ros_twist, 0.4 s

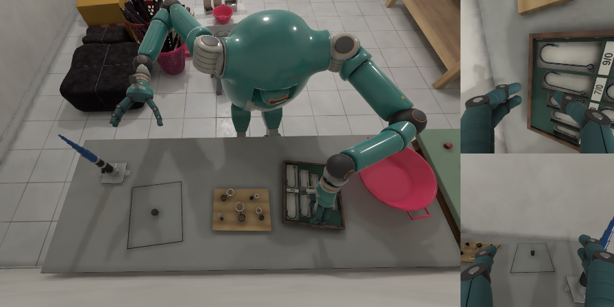R 266 -501 985, 99 -6 -14, -4 -99 12, 126, tips 0 -75 146, 12 74 147, -12 74 147. L 598 84 809, 37 -9 -92, -90 19 -38, 50, tips 0 35 146, 12 -33 146, -12 -33 147. Base. Camera 700 -221 1567, -43 4 -90, 10 99 -1

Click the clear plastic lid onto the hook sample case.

right_twist: {linear: {x: 0.000, y: 0.000, z: 0.000}, angular: {x: 0.00, y: 0.00, z: 0.00}}
right_gripper: {position: 0.126}
right_thumb: {thumb_x: 0.000, thumb_y: 0.000, thumb_z: 0.000}
right_index: {index_x: 0.000, index_y: 0.000, index_z: 0.000}
right_middle: {middle_x: 0.000, middle_y: 0.000, middle_z: 0.000}
left_twist: {linear: {x: 0.005, y: 0.097, z: 0.009}, angular: {x: 0.00, y: 0.00, z: 0.00}}
left_gripper: {position: 0.050}
left_thumb: {thumb_x: 0.000, thumb_y: 0.000, thumb_z: 0.000}
left_index: {index_x: 0.000, index_y: 0.000, index_z: 0.000}
left_middle: {middle_x: 0.000, middle_y: 0.000, middle_z: 0.000}
cmd_vel: {linear: {x: 0.000, y: 0.000}, angular: {z: 0.000}}
